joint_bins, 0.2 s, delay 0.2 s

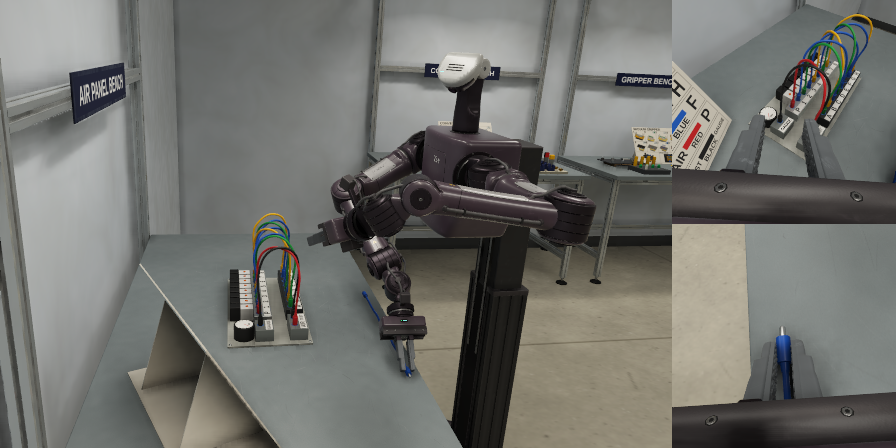R joints 65 -10 -117 84 -14 -22 -101, 270 313 17, 5 73 -68, 100 -7 0, 12. L joints 80 95 -73 109 -42 41 -113, 497 309 346, 44 -76 -48, -86 -50 0, 33. Torso joints 772. Base. Camera 705 1451 742, -20 -93 -30, -98 19 5

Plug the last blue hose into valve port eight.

139 149 141 151 115 130 143 1 128 128 128 128 128 128 128 76 128 128 128 128
